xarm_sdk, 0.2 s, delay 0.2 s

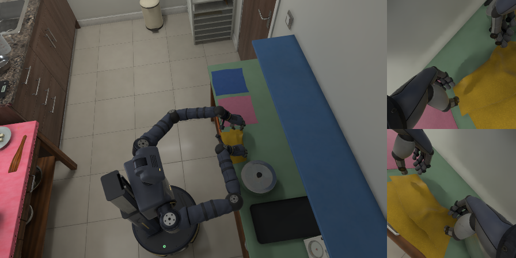R 612 16 827, 13 -4 -99, 99 -8 13, 27, tips 15 26 124, 21 68 126, 4 68 125, -12 68 122, -28 70 109. L 702 183 822, 13 -4 -99, -85 52 -13, 27, tips 15 -26 124, 21 -68 126, 4 -68 125, -12 -68 121, -28 -70 109. Base. Camera 130 -546 2378, 17 48 -86, 90 -42 -6
right.set_servo_cartesian([611.7, 16.2, 827.1, 172.3, 1.6, 85.3])
right.set_gripper_position(243)
right.move_thumb(14.8, 25.7, 124.4)
right.move_index(21.3, 68.1, 125.6)
right.move_middle(3.7, 68.1, 125.0)
right.move_ring(-12.3, 68.1, 121.8)
right.move_little(-27.7, 69.9, 109.3)
left.set_servo_cartesian([701.8, 182.6, 822.0, -172.6, 1.7, -121.1])
left.set_gripper_position(239)
left.move_thumb(15.0, -25.6, 124.3)
left.move_index(20.8, -67.6, 125.5)
left.move_middle(3.5, -67.5, 125.1)
left.move_ring(-12.3, -68.2, 121.4)
left.move_little(-27.8, -70.2, 109.3)
base.move(0.0, 0.0, 0.0)

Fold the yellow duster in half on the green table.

right.set_servo_cartesian([604.3, 15.6, 806.7, 165.5, 3.3, 83.6])
right.set_gripper_position(245)
right.move_thumb(14.8, 25.8, 124.4)
right.move_index(21.2, 68.6, 125.2)
right.move_middle(3.7, 68.1, 124.9)
right.move_ring(-12.4, 68.1, 121.8)
right.move_little(-27.2, 69.7, 109.6)
left.set_servo_cartesian([700.6, 182.9, 805.1, -165.6, 2.9, -119.9])
left.set_gripper_position(242)
left.move_thumb(14.7, -25.4, 124.4)
left.move_middle(3.5, -67.6, 125.1)
left.move_ring(-12.1, -67.8, 121.3)
left.move_little(-27.1, -69.6, 109.4)
